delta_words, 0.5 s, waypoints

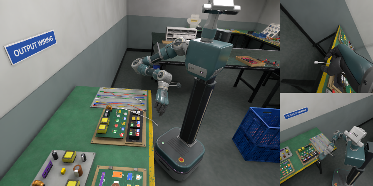R 148 584 698, -24 96 -13, 8 -11 -99, 9, tips 15 30 124, 16 64 126, 6 44 74, -10 40 66, -21 39 59. Base. Camera 1425, 3 54 84, 100 -5 0

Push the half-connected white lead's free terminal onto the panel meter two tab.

R right 2 down 42 near 2 tipnear 20 ccw 22 tipleft 17 open 1t500500500i500500500m500500500r500500500l500500500 B500500500
